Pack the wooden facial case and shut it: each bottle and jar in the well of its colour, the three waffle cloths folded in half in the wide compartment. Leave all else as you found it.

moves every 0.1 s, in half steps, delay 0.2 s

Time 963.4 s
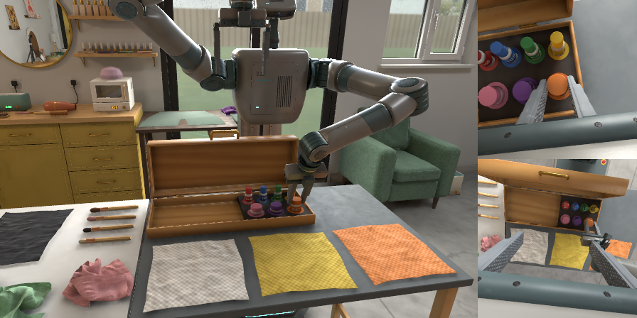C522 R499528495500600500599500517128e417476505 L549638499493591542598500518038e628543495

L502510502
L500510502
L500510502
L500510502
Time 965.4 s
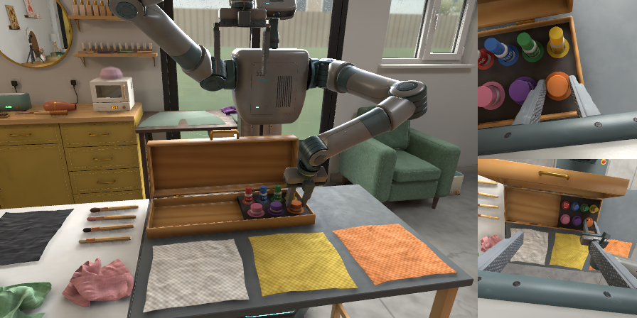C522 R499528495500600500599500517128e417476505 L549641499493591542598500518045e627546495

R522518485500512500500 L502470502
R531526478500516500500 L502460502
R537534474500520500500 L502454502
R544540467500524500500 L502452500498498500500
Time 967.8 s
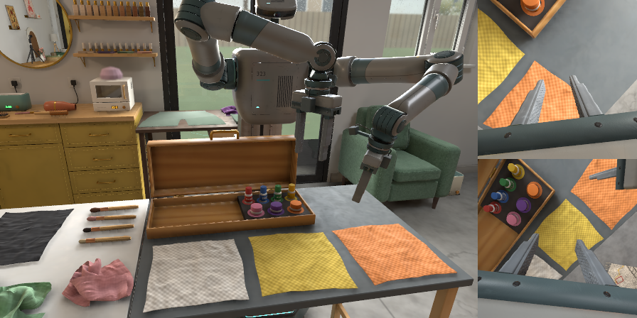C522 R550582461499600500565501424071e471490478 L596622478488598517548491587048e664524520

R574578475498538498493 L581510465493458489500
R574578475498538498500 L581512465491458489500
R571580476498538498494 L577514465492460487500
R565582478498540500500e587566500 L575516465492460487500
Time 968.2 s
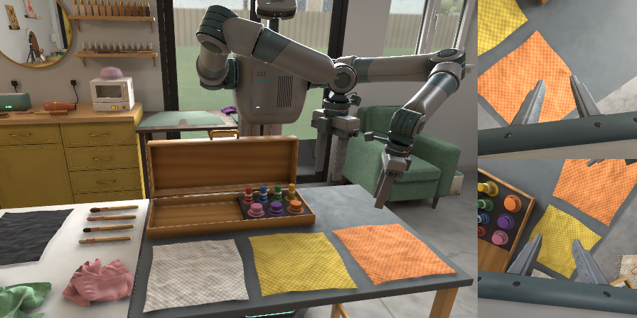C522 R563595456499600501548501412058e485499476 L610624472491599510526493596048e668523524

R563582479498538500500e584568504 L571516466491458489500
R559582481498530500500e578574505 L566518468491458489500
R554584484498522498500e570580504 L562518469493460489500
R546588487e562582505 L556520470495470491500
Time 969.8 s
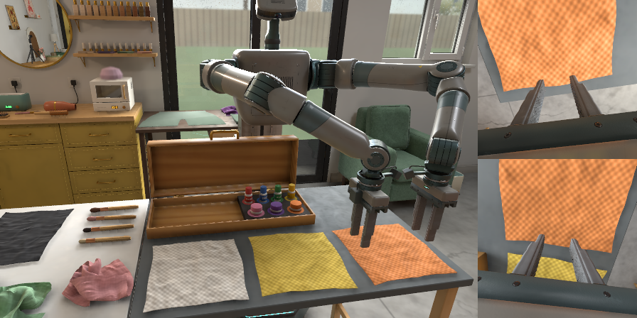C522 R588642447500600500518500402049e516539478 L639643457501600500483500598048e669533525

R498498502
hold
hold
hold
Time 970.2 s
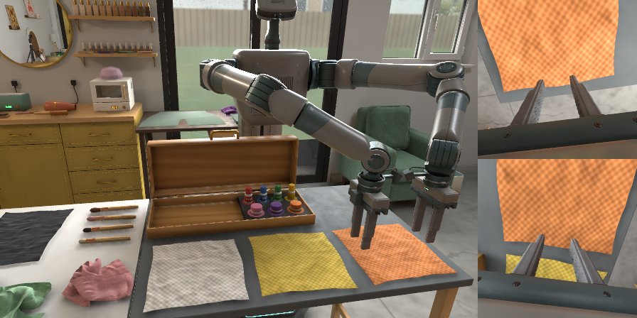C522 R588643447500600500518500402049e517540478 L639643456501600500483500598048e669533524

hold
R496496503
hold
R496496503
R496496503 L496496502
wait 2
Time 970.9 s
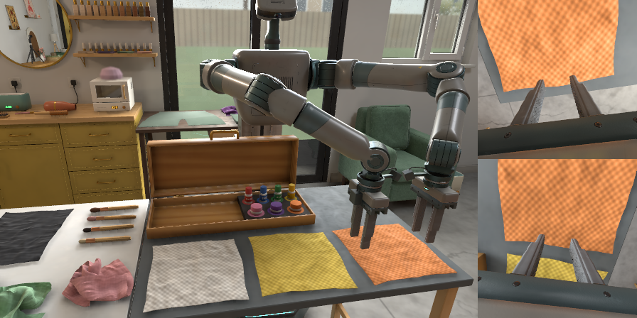C522 R588643447500600500518500402049e516540478 L639643456501600500483500598048e669533525

hold
R498504500 L498504502
R498512498 L498512502
R499526494 L498526500
R499534492e513550510 L498534500
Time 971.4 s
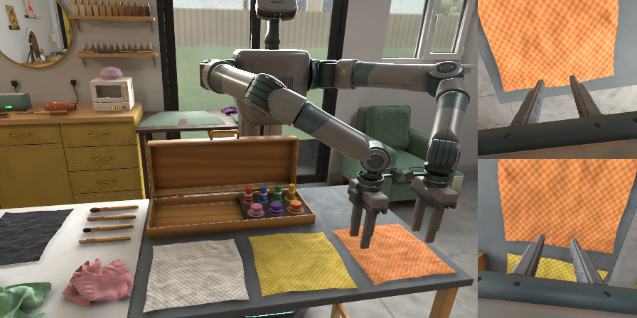C522 R587643447500600500518500402049e516540478 L639643456501600500483500598048e669533524

R499536492e509552511 L498532500500498502500
R499528494e503546510 L498526500
Re503530508
R498506500498500500500 L498506502500500500500
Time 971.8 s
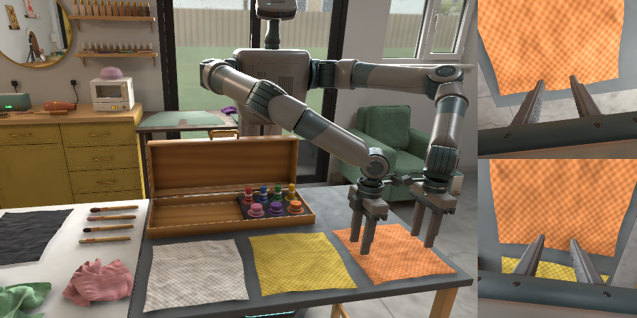C522 R588648446500600500518501402049e517545479 L639648456500600500483500598048e668536523

hold
R498498502 L498498502
hold
hold
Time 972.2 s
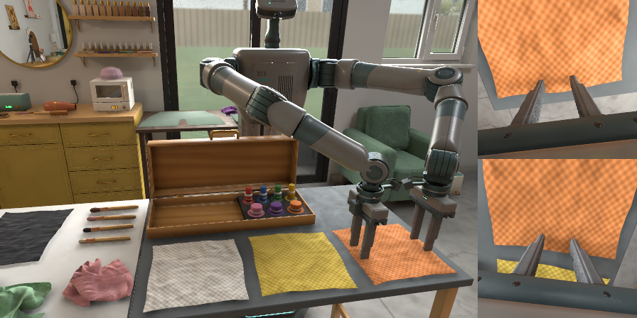C522 R588650445500600500518500402049e517548479 L639650456500600500482500598048e668537523

R498498502 L498498502
R498500502 L498500502
R498504502 L498504502
R498506504 L498506502
R498506504 L498506502
R498506504 L498506502
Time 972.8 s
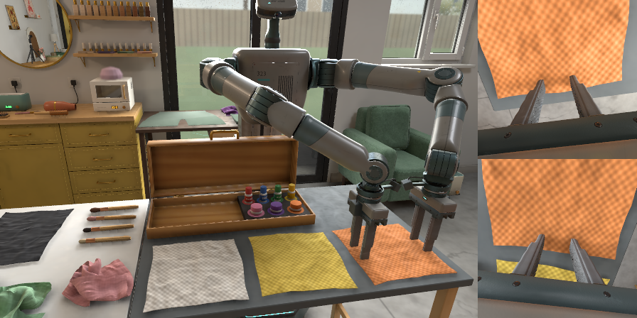C522 R588651445500600500518500402049e517549479 L639651456500600500482500598048e668538523

L498506502
R498504502 L498506502
L498504502
R498502502
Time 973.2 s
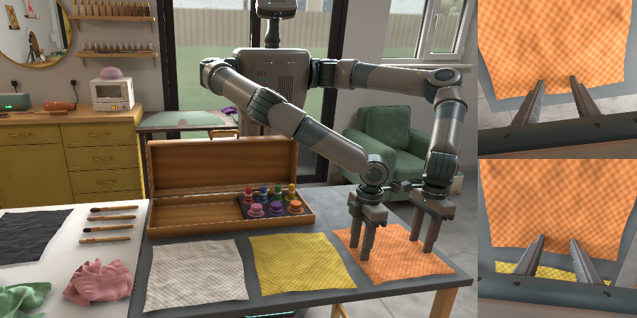C522 R588652445500600500518500402049e518550480 L639652456500600500482500598048e667539522

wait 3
R498502502
hold
hold
R498504502
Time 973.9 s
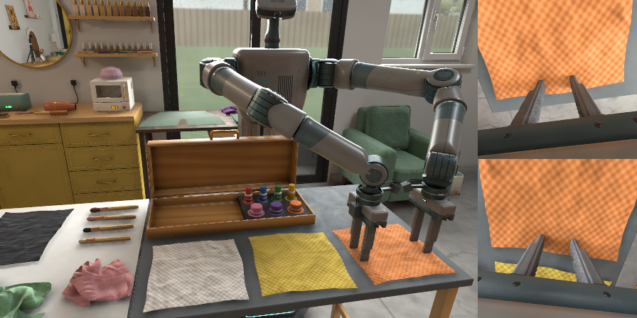C522 R588652445500600500518500402049e518550480 L639652456500600500482500598048e667539522

hold
R498502502500500498494 L498504502500500500495
hold
R496504502
R496504502500500500500
R496502502500500500494 L498502502500500500494
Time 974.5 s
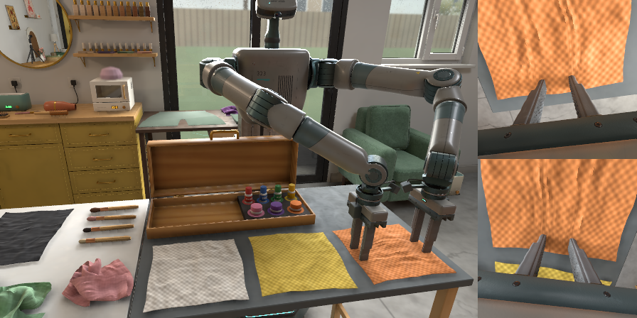C522 R588652445500600500518500402044e518550480 L639652456500600500482500598044e667539522

hold
R498504502
L498504504
R498502502500500500494 L498504504500500500493
hold
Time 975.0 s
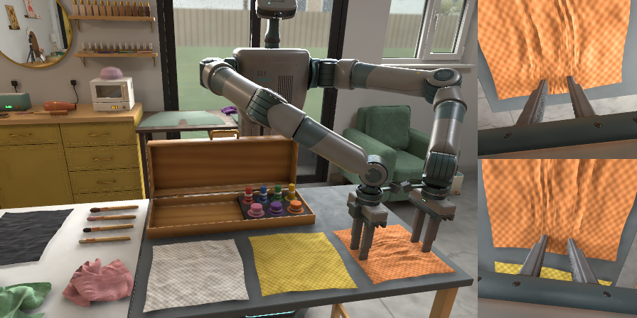C522 R588652445500600500518500402038e518550480 L639652456500600500482500598038e667539522

hold
R496504502
R496504502500500500494 L500502502500500500495
hold
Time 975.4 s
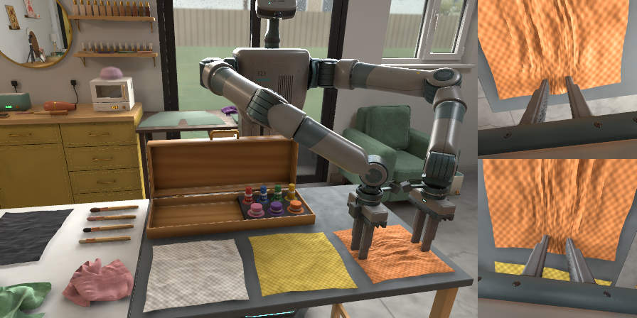C522 R588652445500600500518500402033e518550480 L639652456500600500482500598032e667539522

L500504502
hold
R498502504500500500494 L500504502500500500493
hold
R498504502
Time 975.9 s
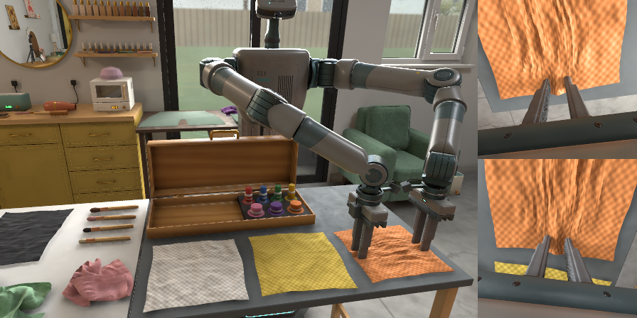C522 R588652445500600500518500402022e518550480 L639652456500600500482500598021e667539522

hold
R498504502500500500494 L500504504500500500494
hold
hold
hold
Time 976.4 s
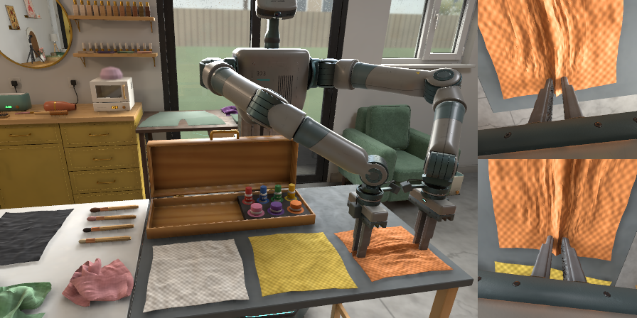C522 R588652445500600500518500402016e518550480 L639652456500600500482500598016e667539522

R496502502500500498494 L498504504500500500494
hold
hold
R496504502500500500500
R498504502500500500496 L500504502500500500497
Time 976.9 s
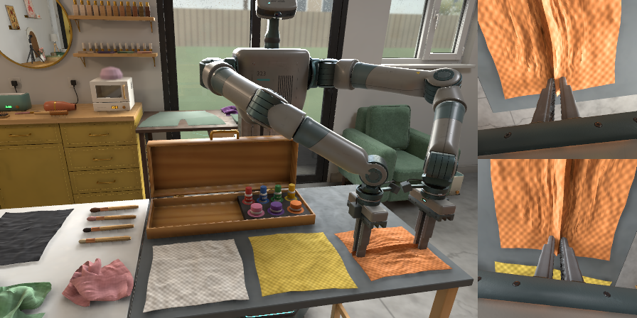C522 R588652445500600500518500402011e518550480 L639652456500600500482500598010e667539522

hold
R498504502500500500503 L500502502500500500503
hold
R498502502500500500495 L500504502500500500495
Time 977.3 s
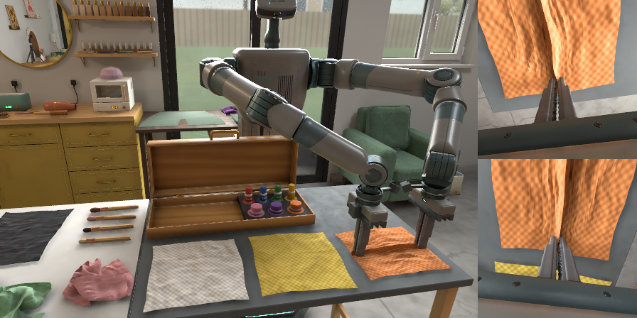C522 R588652445500600500518500402005e518550480 L639652456500600500482500598005e667539522

R496504502
hold
hold
hold
hold
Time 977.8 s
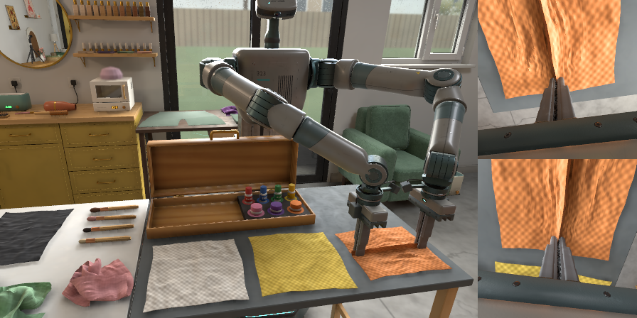C522 R588652445500600500518500402002e518550480 L639652456500600500482500598002e667539522

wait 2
R498500502 L500502504
R498498502 L500498504
R498492502 L500494504
R496488502 L500488504
R496482502 L498484504
R496478503 L498478502
R496476503 L498476502
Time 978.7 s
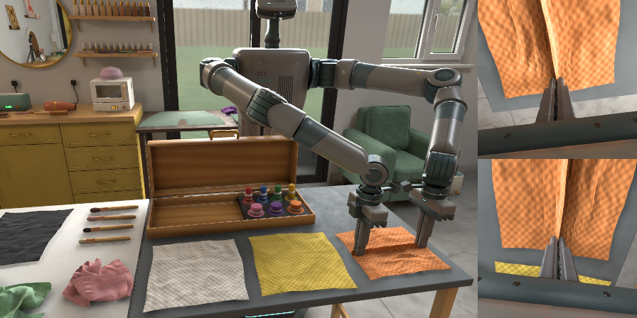C522 R588652445500600500518500402002e517550479 L639652456500600500482500598002e668538523

R496476503 L498476502
R498476502 L498476502
R498476504 L498476502
R498476504 L498476502
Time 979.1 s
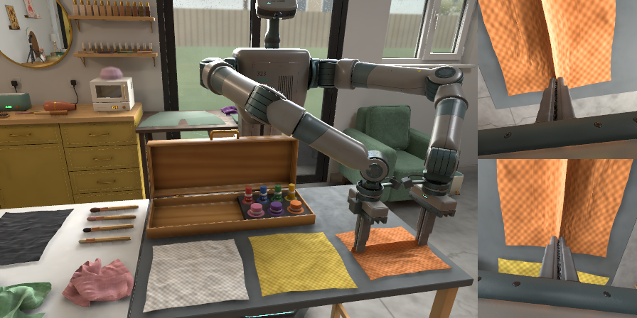C522 R588649445500600500518500402002e516547479 L639649456500600500482500598002e668537523

R496476503 L498476502
R496476502 L498476502
R496476502 L498476502
R498478502 L500476502
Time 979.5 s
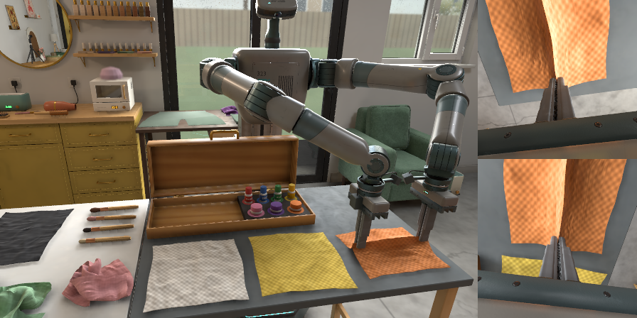C522 R588645445500600500518500402002e516544478 L639645456500600500482500598002e669535524

R498478504 L500476502
R498478504 L498476502
R498476504 L498476502
R498476504 L498476502
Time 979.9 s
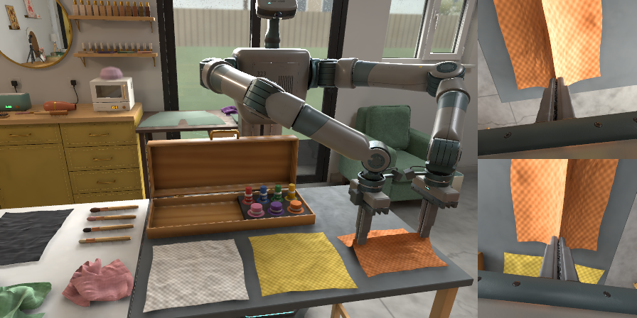C522 R588642445500600500518500402002e515542478 L639642456500600500482500598002e669533525

R498476504 L498476504
R498476504 L498476504
R496476503 L498476502
R496476503 L498476502
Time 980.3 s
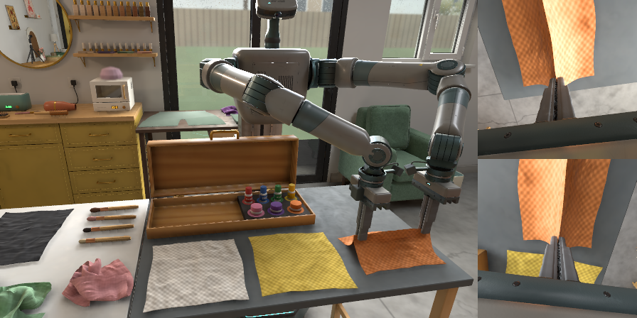C522 R588638445500600500518500402002e514540477 L639638456500600500482500598002e670531525

R496476502 L498476502
R498476502 L498476502
R498476504 L500476502
R498476504 L500476504
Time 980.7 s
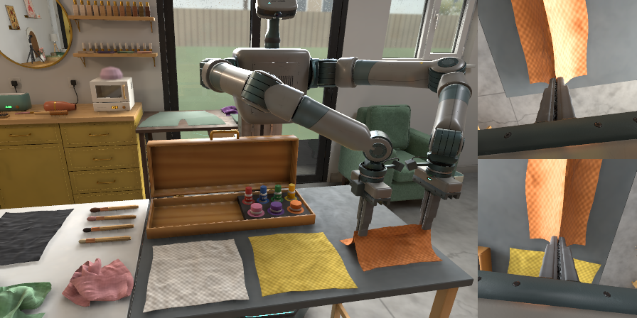C522 R588635446500600500518500402002e513537477 L639635456500600500482500598002e670529526

R496476503 L498476504
R496476503 L498476504
R496476503 L498476502
R498476504 L498476502
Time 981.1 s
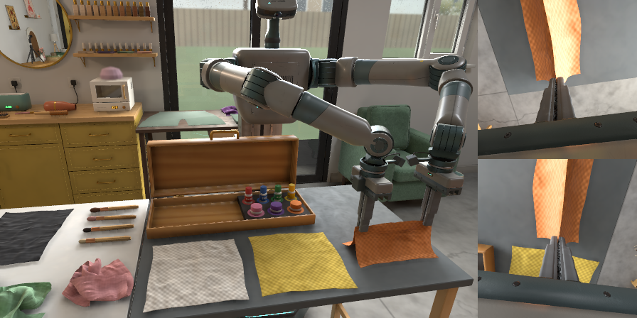C522 R588631446500600500518500402002e513535477 L639632456500600500482500598002e671528527

R498476504 L498476502
R498478504 L498476502
R496478503 L498476502e495488495
R496476503 L498476502
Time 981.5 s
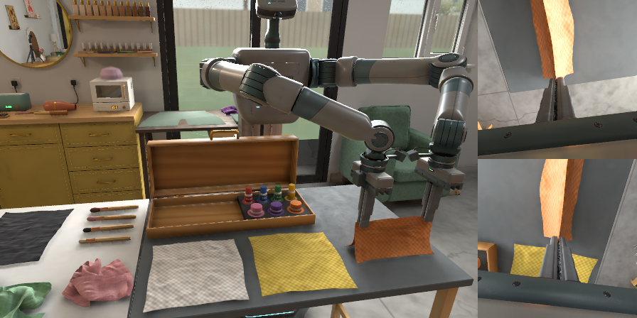C522 R588628446500600500518500402002e512533476 L639628456500600500482500598002e671526528

R496476503 L498476504
R498476504 L498476504
R498476504 L498476504
R498476504 L498476504
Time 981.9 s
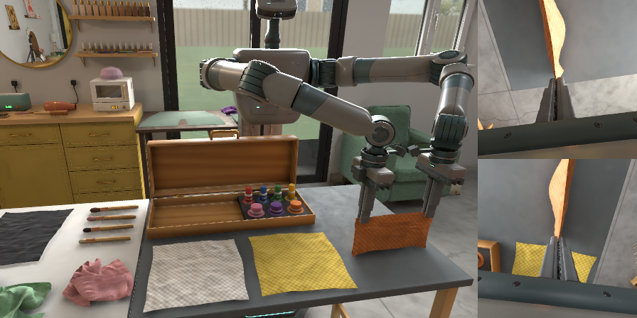C522 R587624446500600500518500402002e511530476 L639625456500600500482500598002e671524528

R498476504 L498476504
R498476504 L498476502
R498476504 L498476502
R496476503 L498476502
